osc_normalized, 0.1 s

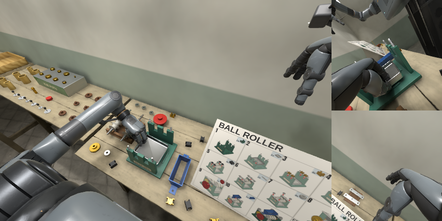R 521 -122 1227, 1 0 -100, 100 0 1, 96, tips 17 -13 122, 29 106 123, 6 107 125, -18 107 121. L 392 314 845, -9 -29 -95, 9 95 -30, 0, tips 17 -41 122, 24 -55 125, 6 -54 124, -14 -43 57. Base. Head 27 44. Camera 123 37 1418, 64 32 -70, 45 -89 0

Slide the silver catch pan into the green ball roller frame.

[0.000, 0.000, 0.000, 0.000, 0.000, 0.000, -1.00, 0.000, 0.000, 0.000, 0.000, 0.000, 0.000, 0.000, 0.000, 0.000, 0.000, 0.000, 0.000, 0.000, 0.000, -0.012, 0.000, 0.000, 0.000, 1.00, 0.000, 0.000, 0.000, 0.000, 0.000, 0.000, 0.000, 0.000, 0.000, 0.000, 0.000, 0.000, 0.000, 0.000, 0.000, 0.000, 0.000]
